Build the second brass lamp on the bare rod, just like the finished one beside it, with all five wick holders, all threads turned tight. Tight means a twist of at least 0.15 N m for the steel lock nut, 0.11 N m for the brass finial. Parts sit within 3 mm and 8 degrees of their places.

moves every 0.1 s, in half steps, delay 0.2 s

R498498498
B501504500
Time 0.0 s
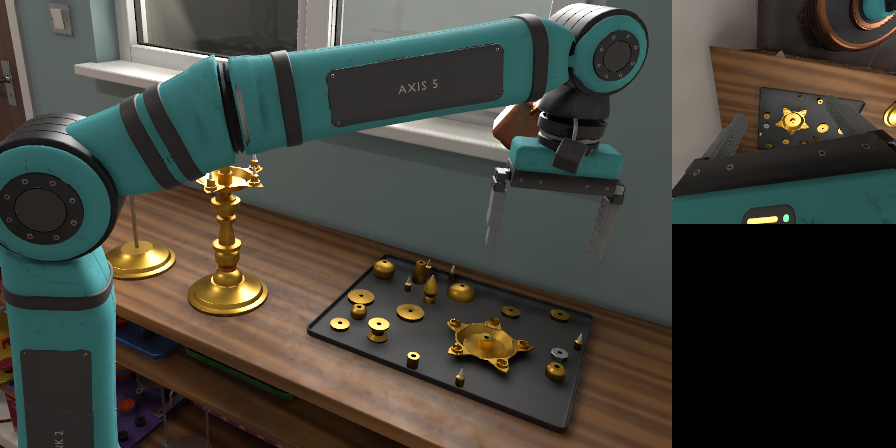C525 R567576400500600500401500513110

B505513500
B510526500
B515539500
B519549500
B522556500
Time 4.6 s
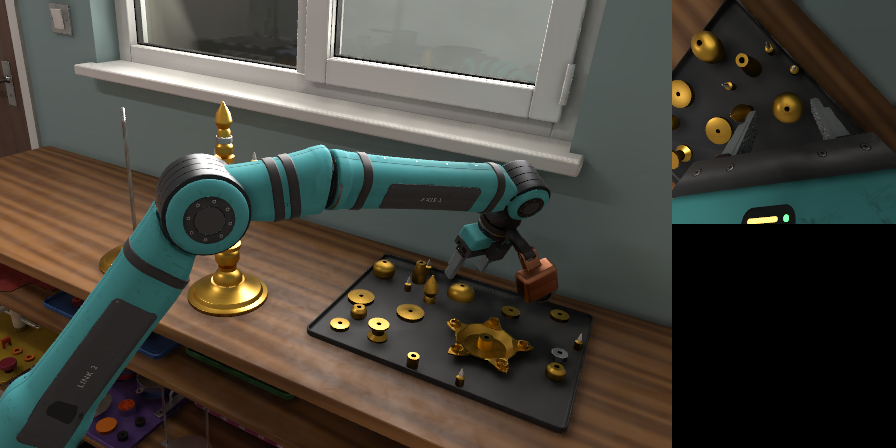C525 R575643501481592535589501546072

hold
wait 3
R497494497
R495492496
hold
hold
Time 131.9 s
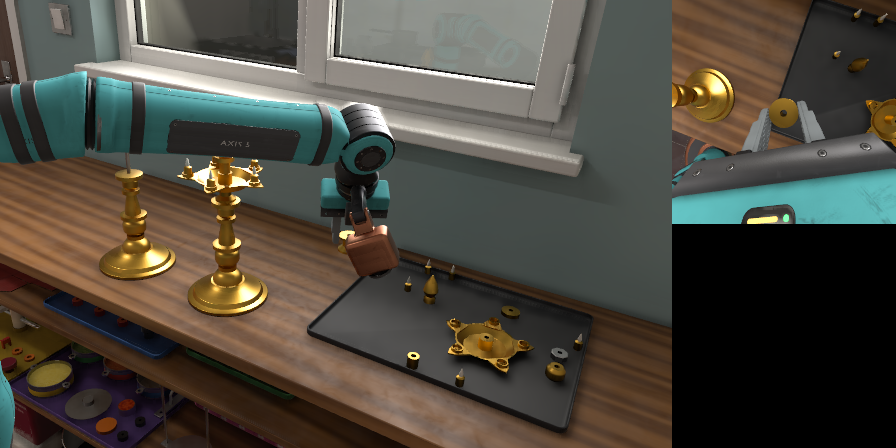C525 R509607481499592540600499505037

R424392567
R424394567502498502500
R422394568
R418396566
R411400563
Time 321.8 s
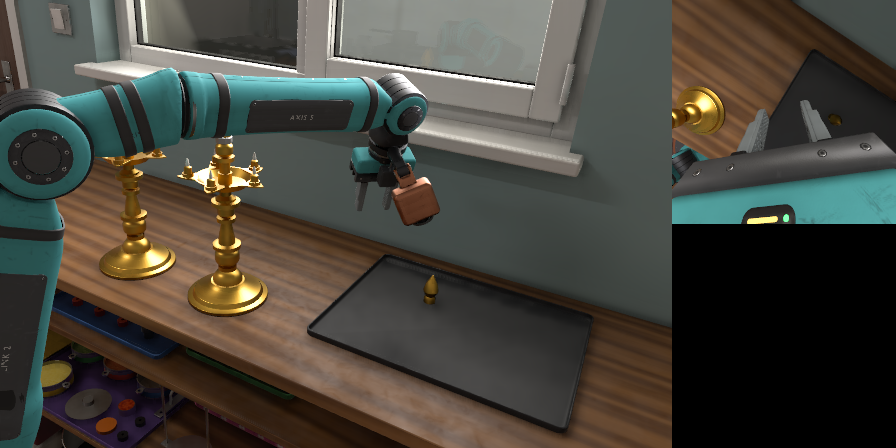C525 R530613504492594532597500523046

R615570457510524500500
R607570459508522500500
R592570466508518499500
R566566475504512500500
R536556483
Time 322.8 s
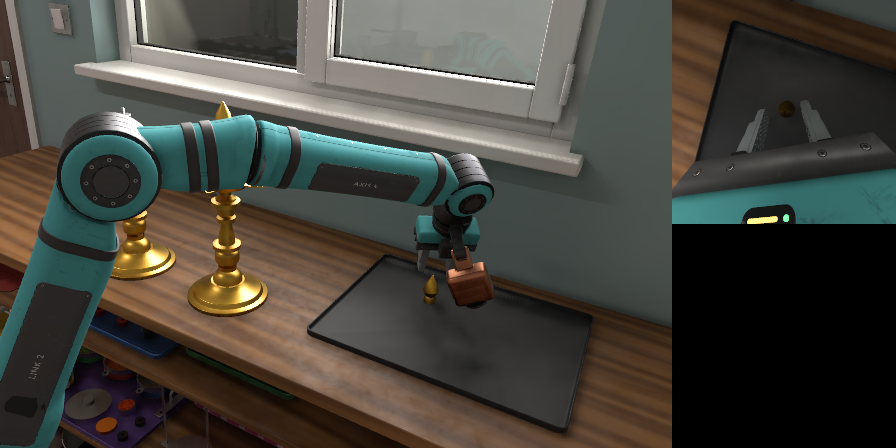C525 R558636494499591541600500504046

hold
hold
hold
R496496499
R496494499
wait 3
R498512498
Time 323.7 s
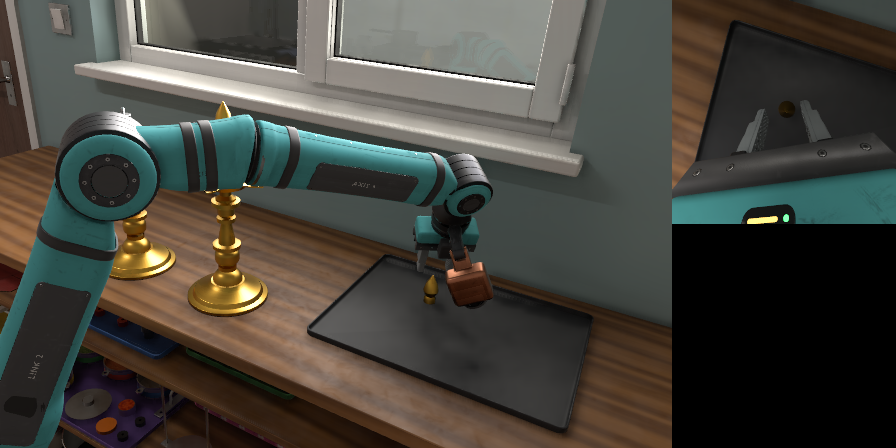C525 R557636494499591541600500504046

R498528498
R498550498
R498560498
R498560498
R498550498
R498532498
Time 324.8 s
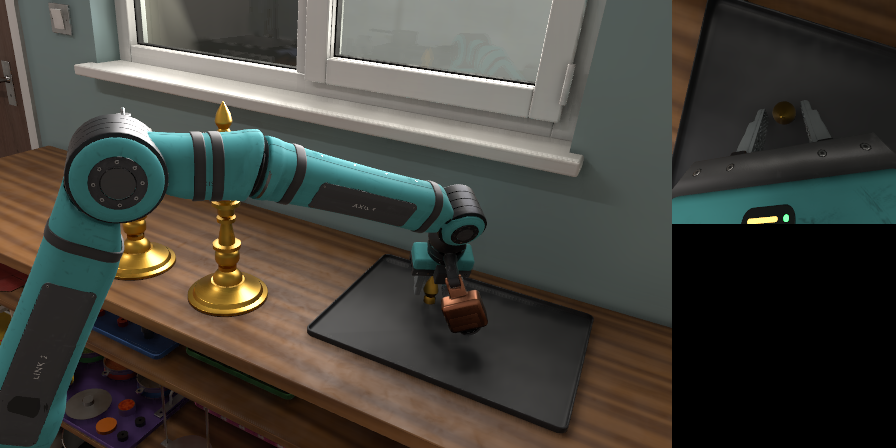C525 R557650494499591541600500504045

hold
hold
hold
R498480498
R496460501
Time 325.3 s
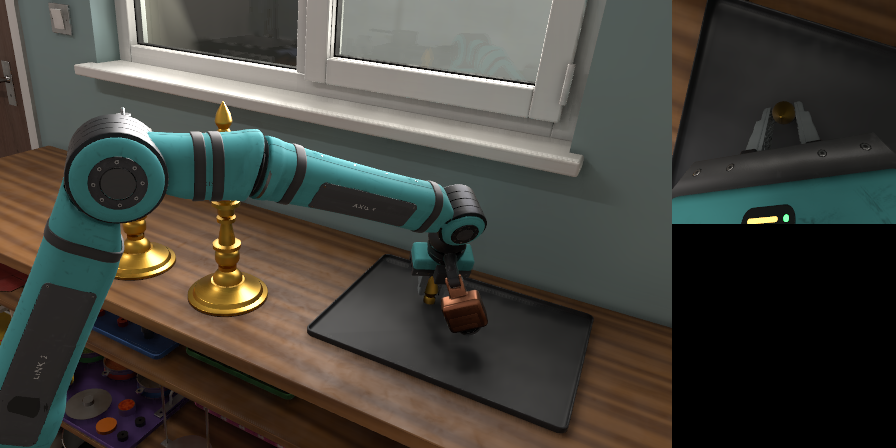C525 R557650494499591541600500504030

R484428503
R470406505500498500500
R445392512
R424388518
R408392522500498500500
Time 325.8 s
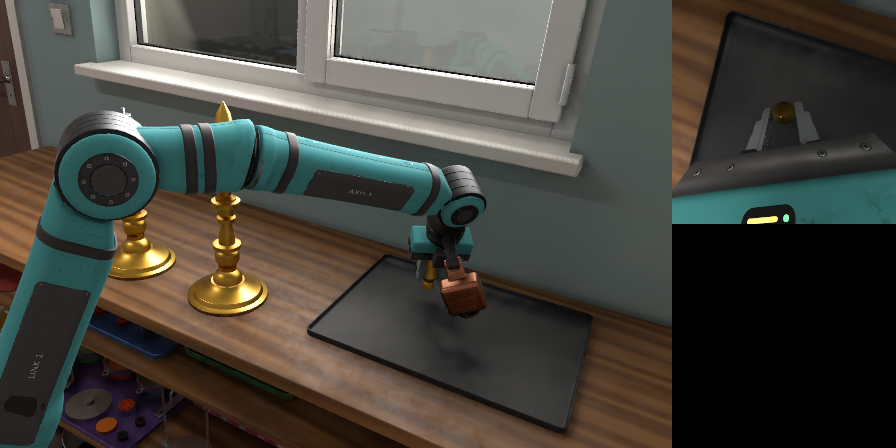C525 R552635495498592540600500504030

R400394523500496500500
R396400524
R394402523
R392402523
R392402523502496500500
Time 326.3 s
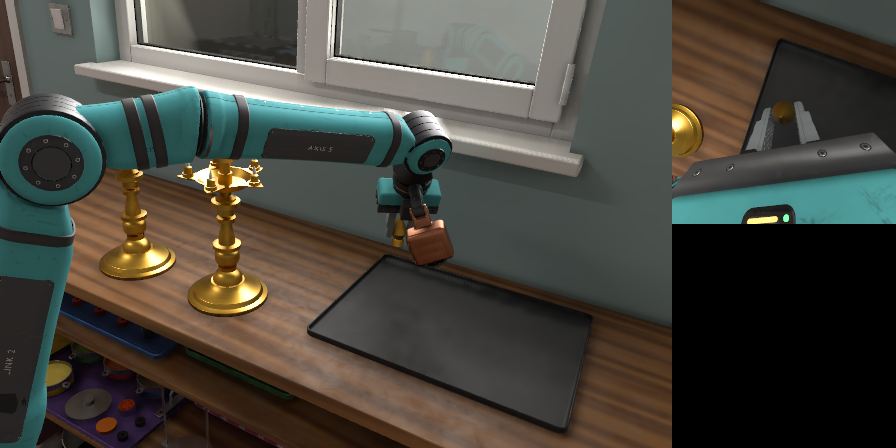C525 R534617500498592540600500506030

R392402523
R394402524
R392402524500498502500
R392402523500496502500
R390406522
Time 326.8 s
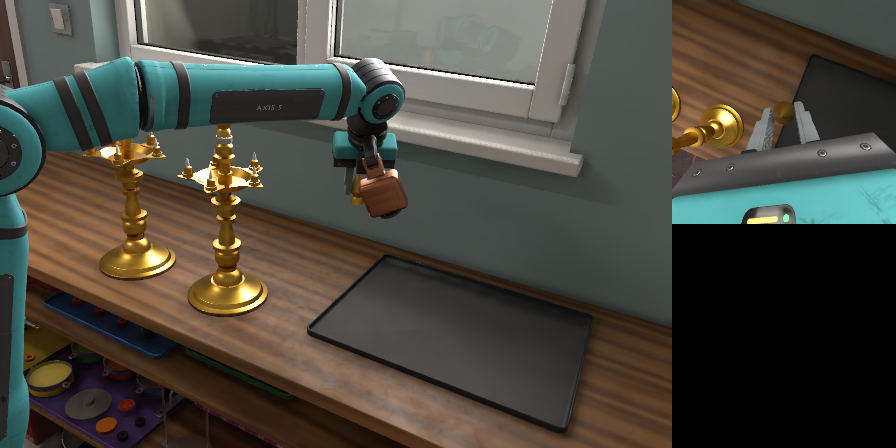C525 R511596506497592540600500507030

R390406521
R385412519
R381416517
R377422516
R373428516
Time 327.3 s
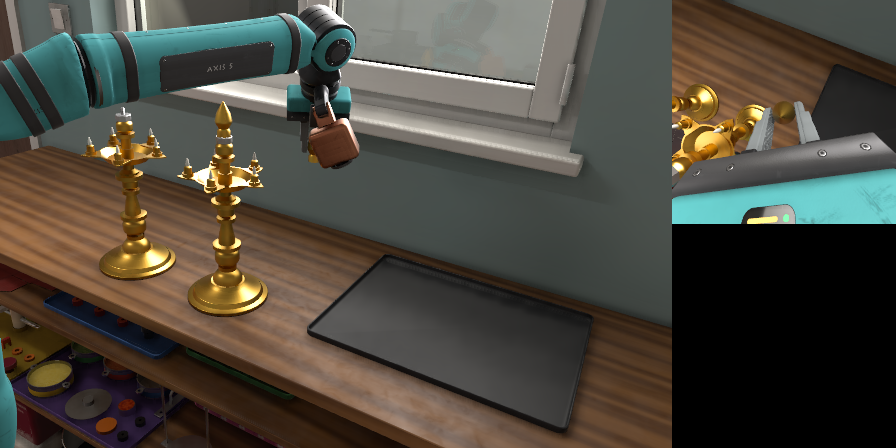C525 R490580510497592540600500508030

R371434514
R369440513
R366446509500500500500
R362452510
R360458512500502500500
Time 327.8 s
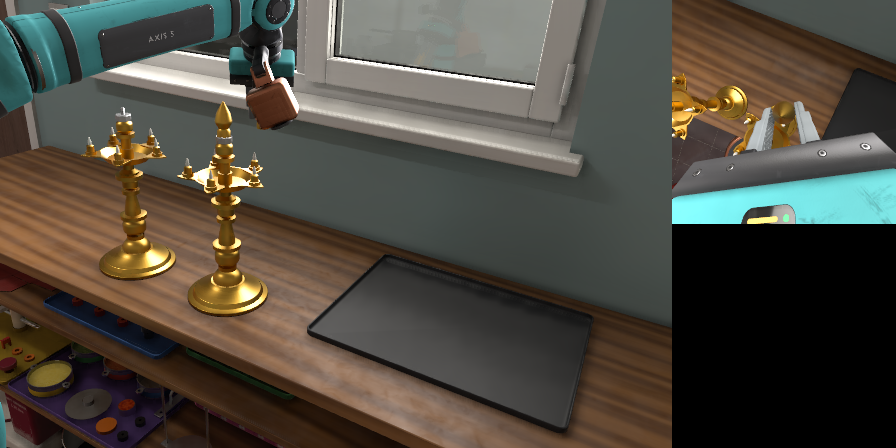C525 R464567513497592540600500508030

R361464514
R359470515502502502500
R359476517502502502500
R357480518
R357486519500502502500
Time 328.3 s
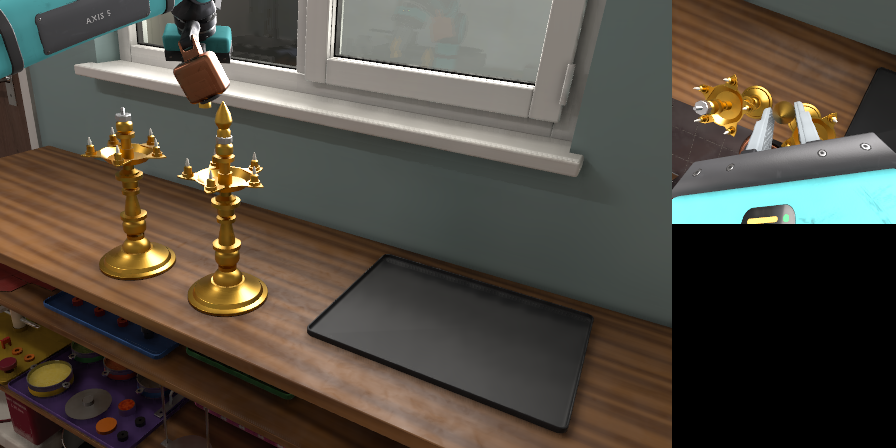C525 R436560516498592540600500506030

R359492520500502500500
R363498519
R379504517502502502500
R401512512
R436524507
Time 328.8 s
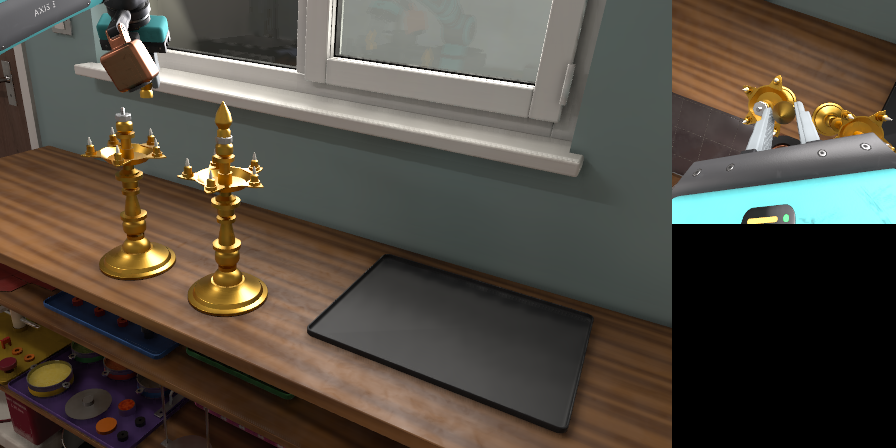C525 R408559520499592540600499504030

R468530504
R490524500500500500500
hold
hold
hold
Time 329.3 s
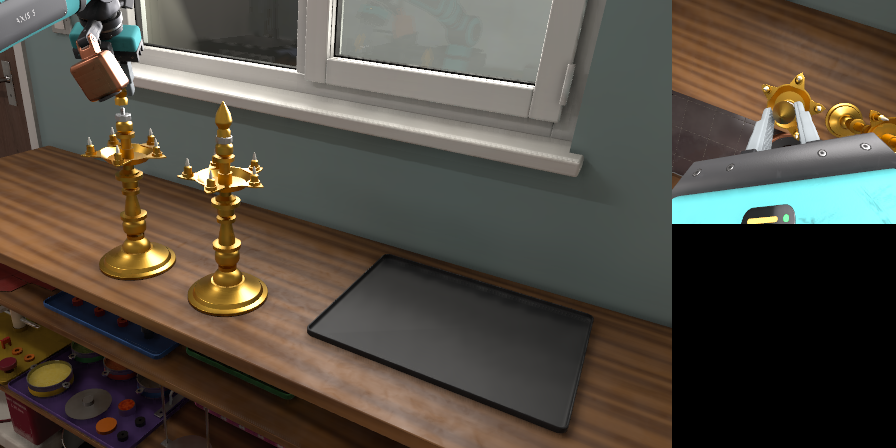C525 R400564521498591540600500504030

hold
hold
R502498498
hold
hold
R500498498
R500498498
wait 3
R499498496
R499502496
R499506496
R500510498
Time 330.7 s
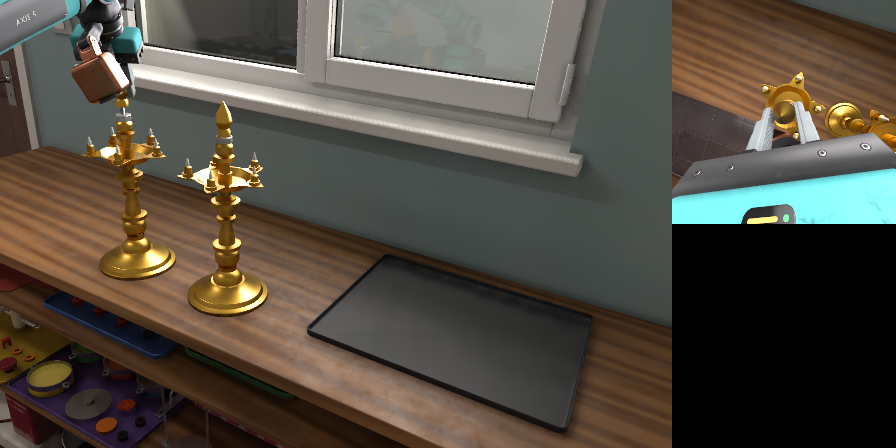C525 R401565521499591540600500504030

R500510498
R500512498
R499510496
R499510496
R500496498
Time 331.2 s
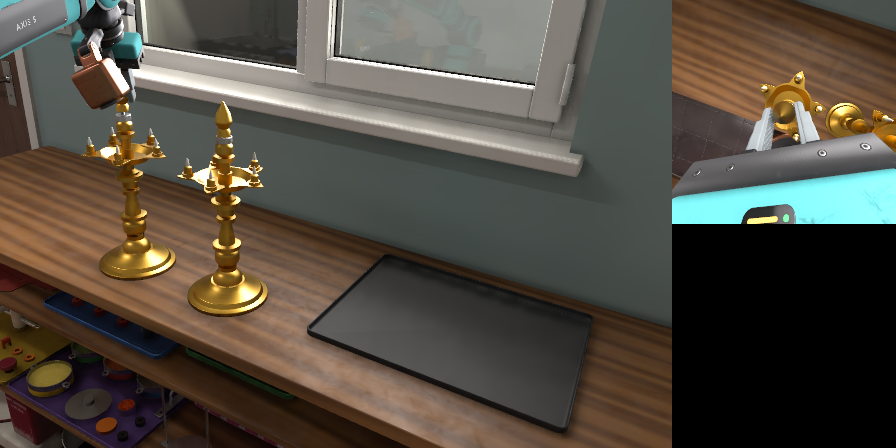C525 R401567521498591541600500504030

hold
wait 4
R500498498500500500514
hold
hold
hold
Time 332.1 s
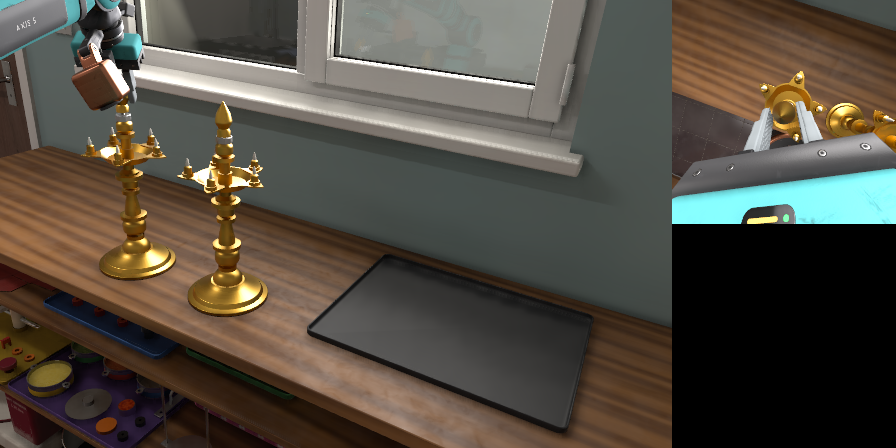C525 R401567521498591541600500504044

R500498498500498500500
R500498498498490500500
R500498498496476499500
R500498498491456497500
R500498496488438498500
R500498496486426497500
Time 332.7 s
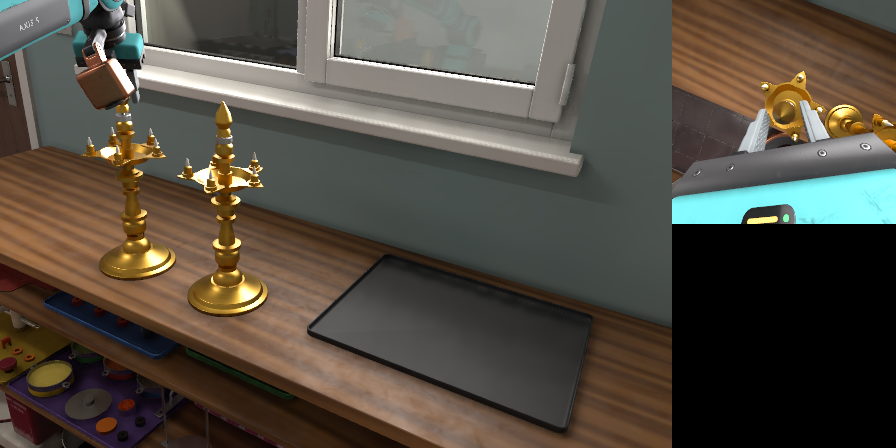C525 R401567521495592538599500515044

R498500496484420495500
R498498498485416491500
R499498498486416490500
R499498497488414488500
R499498497490416486500
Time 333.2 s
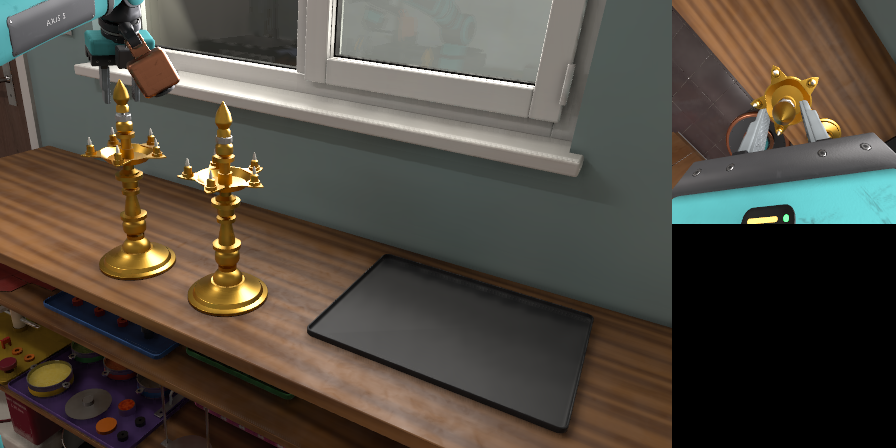C525 R401567521482596521576500565044

R500498497492416485500
R499498496492416486500
R499498496494414485500
R500498496496414484500
R501498497498416482500
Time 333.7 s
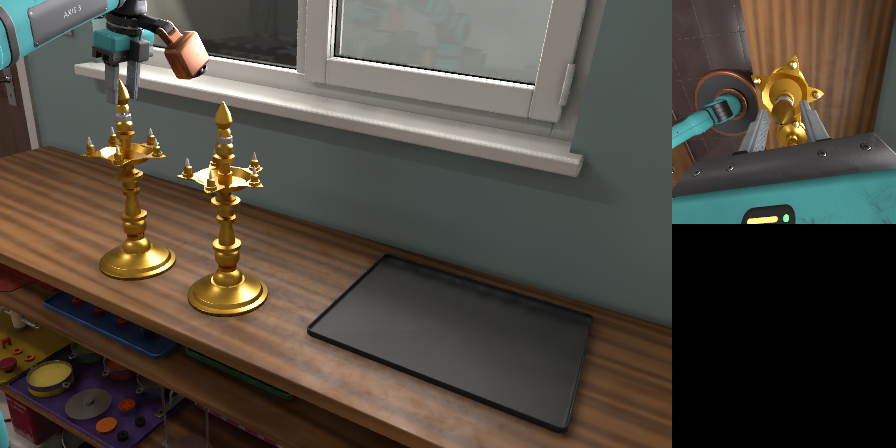C525 R401567521484599504525500597044

R500498498500416482500
R500498498503418484500
R500498498505422486500
R500498498504436489500
R499498497505452491500
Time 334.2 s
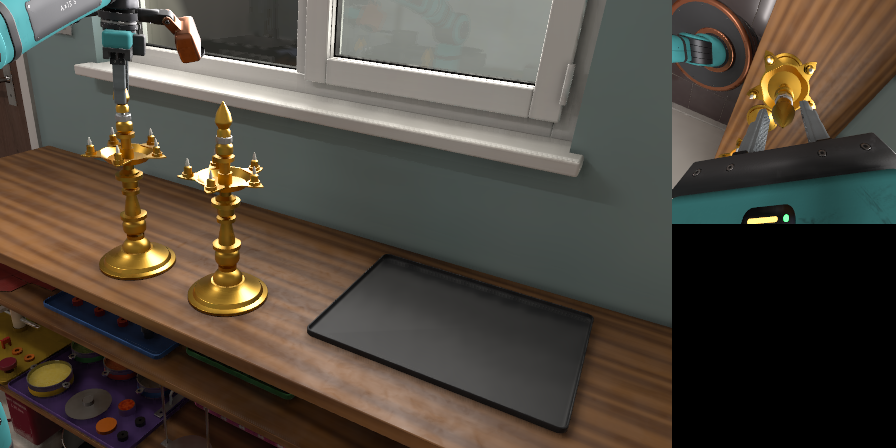C525 R401567521497600499462500592044

R499498497502472495500
hold
hold
hold
hold
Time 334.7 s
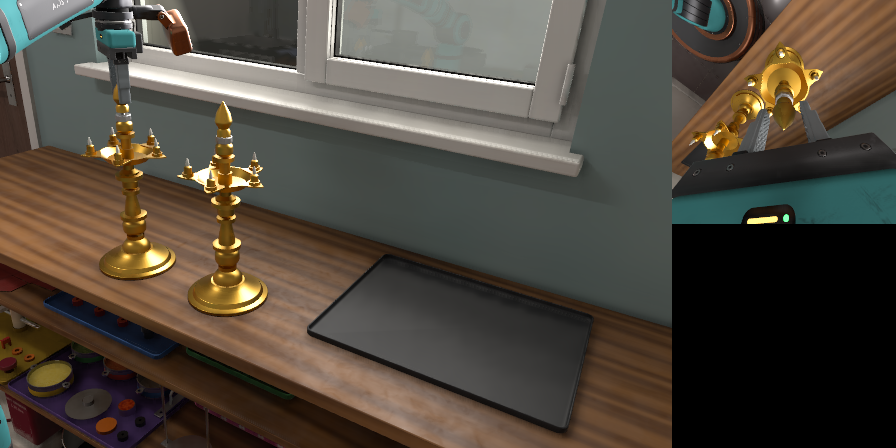C525 R401567521500600500447500585044

hold
R499498497503500499460
R499498497503500499460
R499498497500500500460
R499498497500500500490
R499498497500502500490
R499498497500514500490
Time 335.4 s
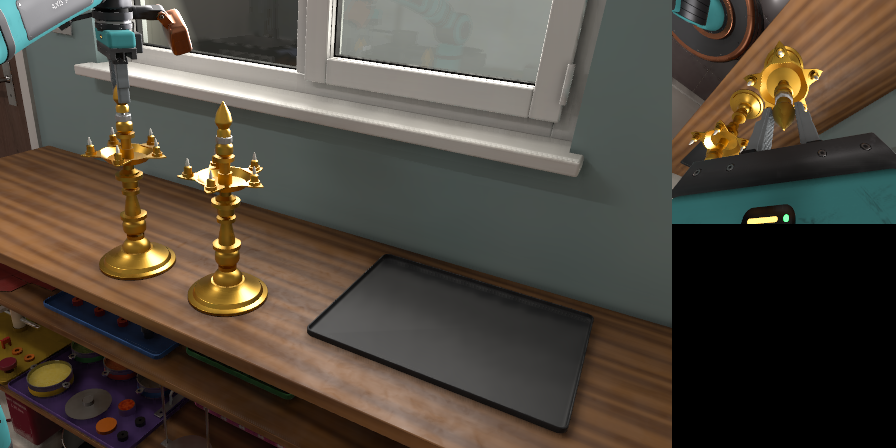C525 R401567521500600500447500585030

R499498497500530500500
R499498497500542500500
R499498497500546500500
R499498497500546500500
R499498497500548500500
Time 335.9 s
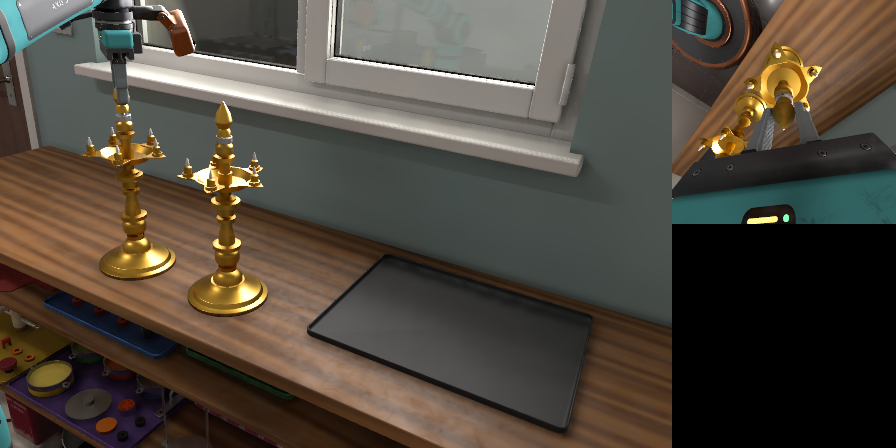C525 R401567521500600500464500593030

R499498497500562500500
R499498498500590500500
R498498498500616500500
R498498498500634500500
R500498498500634500500
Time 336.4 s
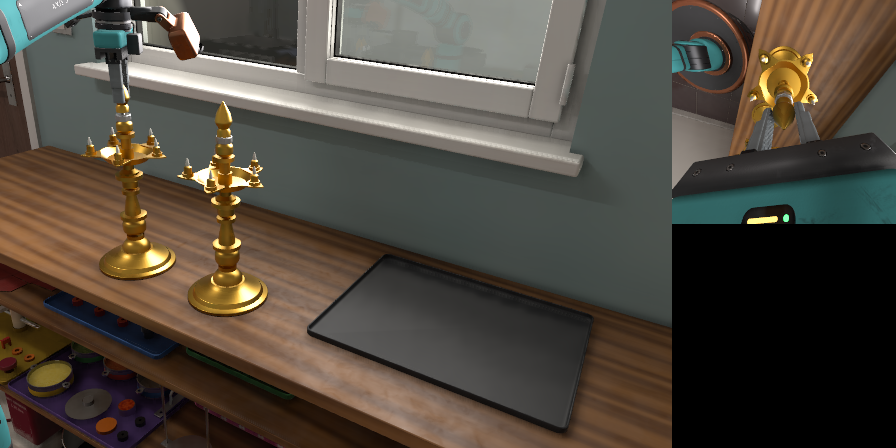C525 R401567521500600500506500600030

R499498498500598500500
R499498498500546500514
R499498498500474500500
R499498499500414500500
R500498497500376500500
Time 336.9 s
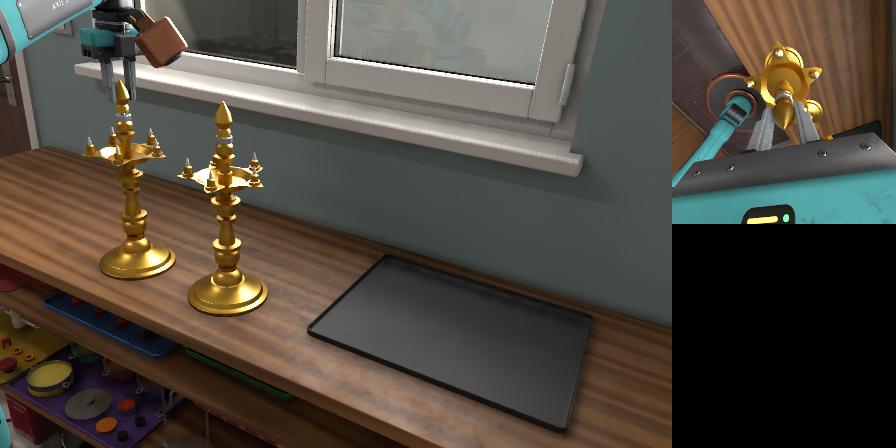C525 R401567521500600500569500573043

R501498497500360500500
R499498498500358500500
R500498498502356500500
R498498498502378500500
R499498496502420500500
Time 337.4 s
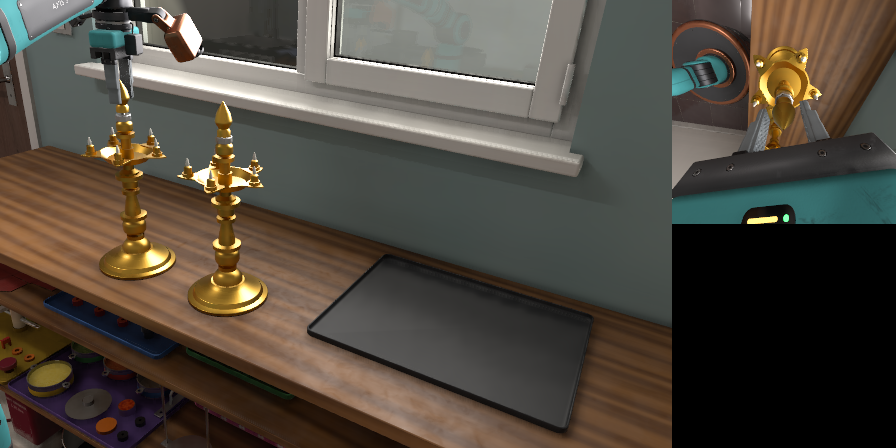C525 R401567521500600499489501599044

hold
hold
R501498498500498500500
hold
R500498500500520500460
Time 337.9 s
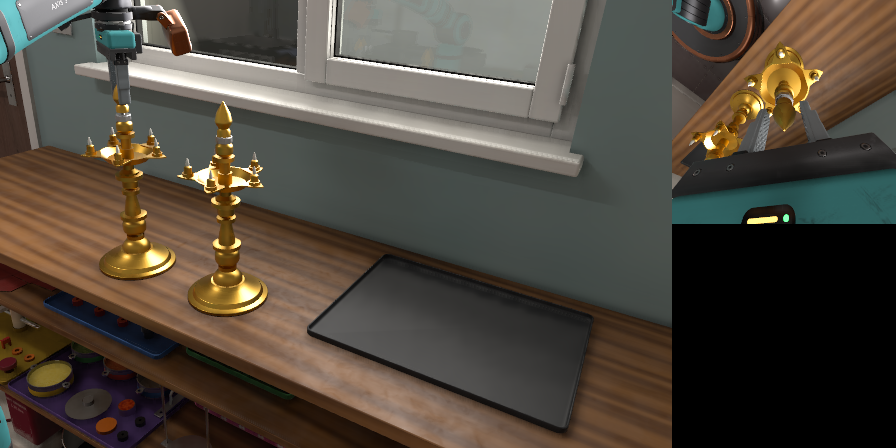C525 R401567521500600500446500584044

R499498497500564500460
R499498497500606500460
R499498497500632500490
R499498498500640500490
R498498498500642500490
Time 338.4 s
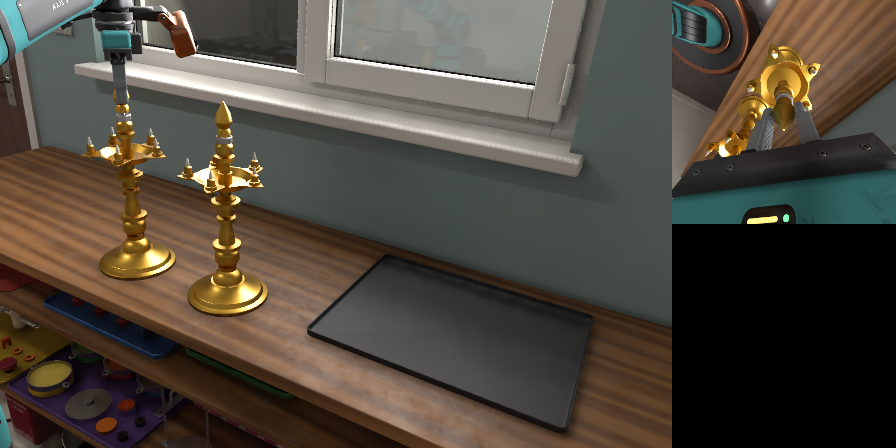C525 R401567521500600500480500598030

R498498498500640500500
R499498498500608500500
R499496498500560500514
R499496498500488500500
R499496499500424500500
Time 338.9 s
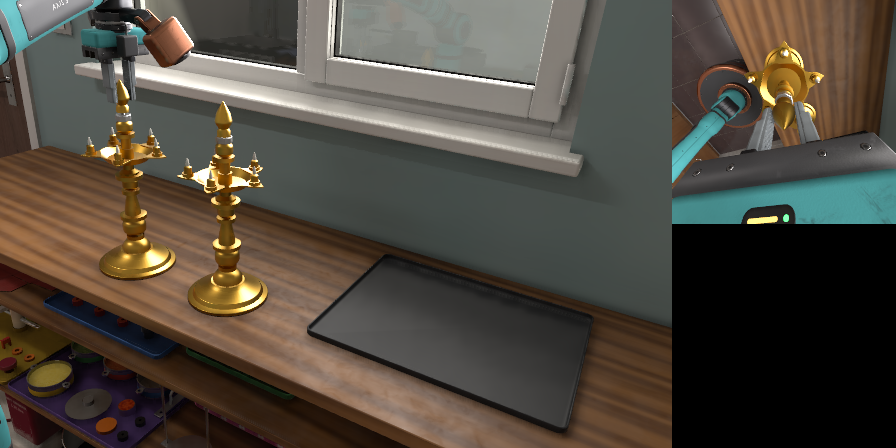C525 R401567521500600500569500573030

R499496499500380500500
R499496498500362500500
R499498498500358500500
R500498498500358500500
R500498498500370500500
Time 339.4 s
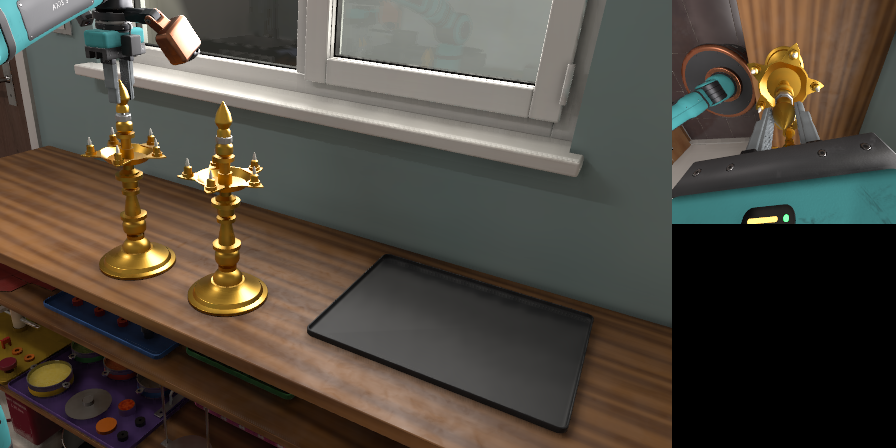C525 R401567521500600500514500599044

R498498498502410500500
R499498497502458501460
R499498497502504501460
R499498497500530500490
R499498497500544500490
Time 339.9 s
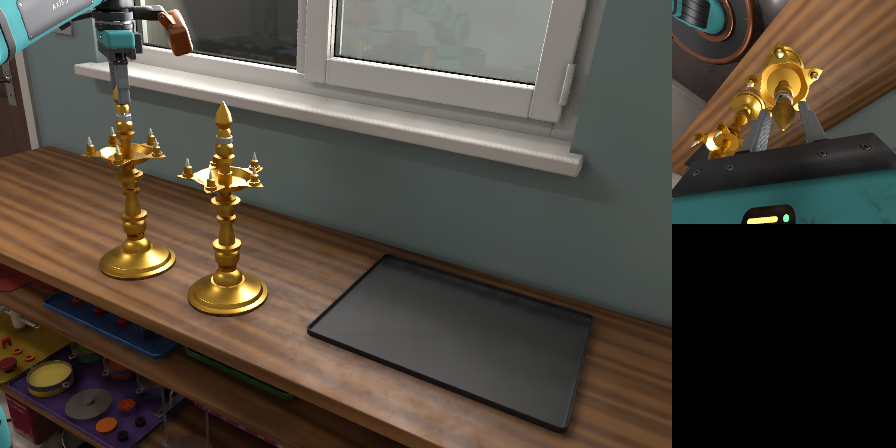C525 R401567521500600500448500585030

R499498497500548500490
R499498497500548500500
R499498497500548500500
R501498498500566500500
R500498498500596500500
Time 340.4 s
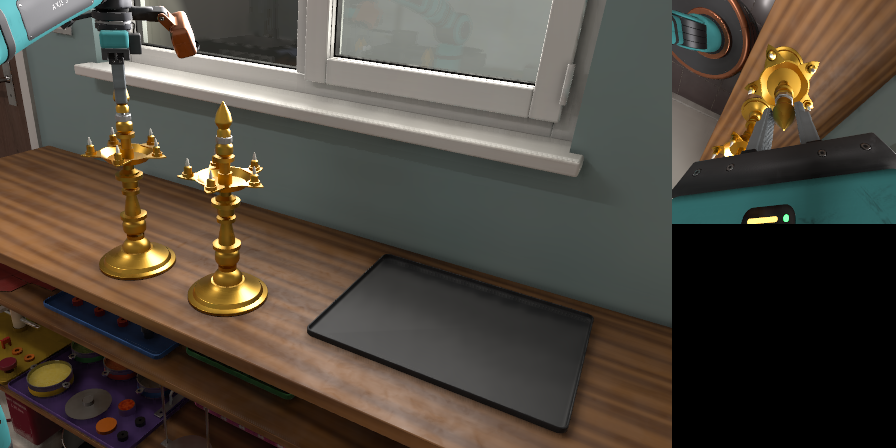C525 R401567521500600500475500597030

R500498498500622500500
R500498498500636500500
R500498498500628500500
R499498498500588500500
R499498498500532500514
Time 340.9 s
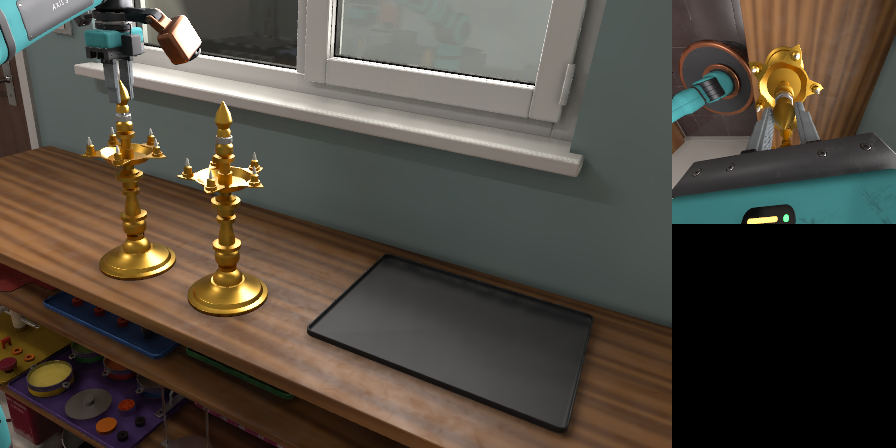C525 R401567521500600500547500588030

R500498497500460500500
R500498497500406500500
R500498497500372500500
R499498498500360500500
R499498498502358499500
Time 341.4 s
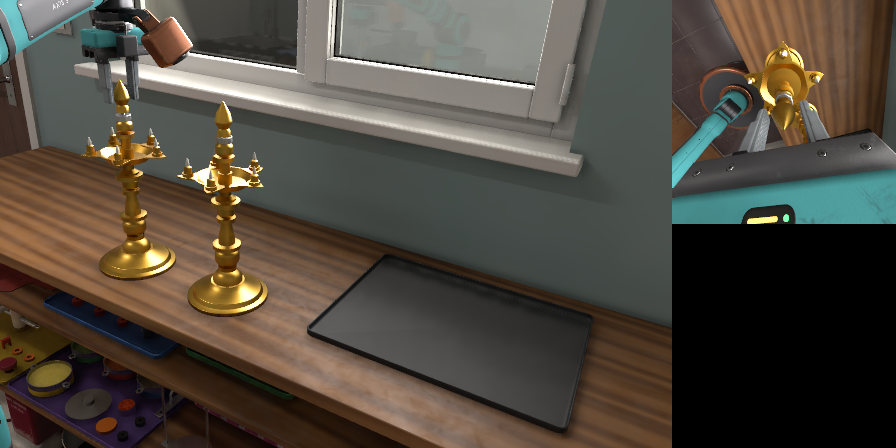C525 R401567521500600500544500590044

R500498498502358500500
R500498496502386500500
R499498498500428500500
R499498497
hold
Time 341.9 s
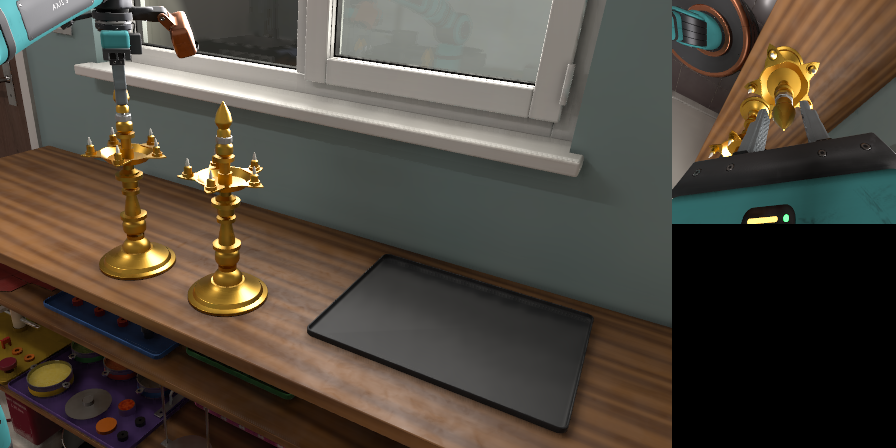C525 R401567521500600500450500586044

hold
R499498497502502501460
R499498497502530501460
R499498497500572500469
R499498497500612500500
